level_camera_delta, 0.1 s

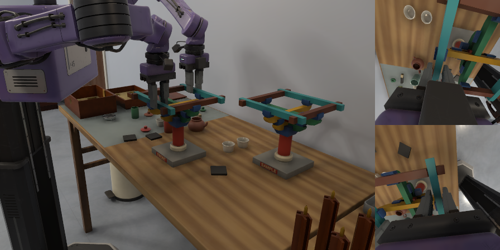R -87 287 921, 0 100 0, -82 0 -58, 27. L 23 286 1091, 0 100 0, -82 0 -58, 27. Base. Camera 1304, 0 36 93, 100 0 0

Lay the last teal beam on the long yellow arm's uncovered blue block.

R500499500 L500499500
